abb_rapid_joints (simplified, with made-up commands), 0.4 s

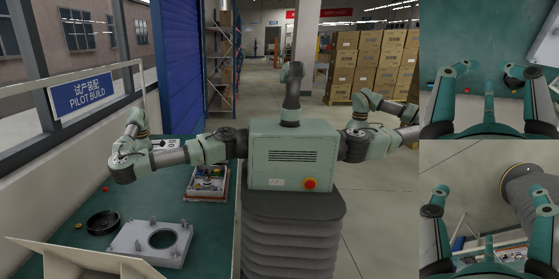R joints 101 75 -80 133 -120 128 65, 325 -342 1044, 1 0 -100, -63 78 0, 142, tips 0 -82 147, 71 41 146, -71 41 146. L joints 105 119 -84 117 -144 143 160, 152 591 1009, 0 -1 -100, -77 -63 1, 41, tips 0 28 146, 25 -14 147, -25 -14 147. Torso joints 359. Base. Camera -842 149 1545, 92 13 -36, 13 -99 -3
T_ROB_R: MoveAbsJ [100.9,74.9,-80.2,132.5,-120.1,128.3,64.7], v10, fine, tool0;
T_ROB_R: g_MoveTo 142.1;
T_ROB_R: Set_thumb [0.0,-81.9,146.7];
T_ROB_R: Set_index [71.0,41.0,146.3];
T_ROB_R: Set_middle [-71.3,41.2,146.3];
T_ROB_L: MoveAbsJ [104.8,119.0,-83.7,116.6,-144.1,143.5,160.3], v10, fine, tool0;
T_ROB_L: g_MoveTo 40.9;
T_ROB_L: Set_thumb [0.0,28.3,146.4];
T_ROB_L: Set_index [25.0,-14.2,146.7];
T_ROB_L: Set_middle [-24.6,-14.1,146.8];
Set_torso [359.0];
Set_base [0.0,0.0,0.0];

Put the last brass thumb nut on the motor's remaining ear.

T_ROB_R: MoveAbsJ [100.9,74.9,-80.2,132.6,-120.0,128.3,64.7], v10, fine, tool0;
T_ROB_R: Set_thumb [0.0,-82.0,146.3];
T_ROB_R: Set_index [71.1,41.2,146.2];
T_ROB_R: Set_middle [-71.2,41.3,146.4];
T_ROB_L: MoveAbsJ [104.2,120.9,-84.3,113.9,-144.0,141.2,157.3], v30, fine, tool0;
T_ROB_L: Set_thumb [0.0,28.1,147.2];
T_ROB_L: Set_index [25.3,-14.5,146.7];
T_ROB_L: Set_middle [-24.7,-14.0,146.7];
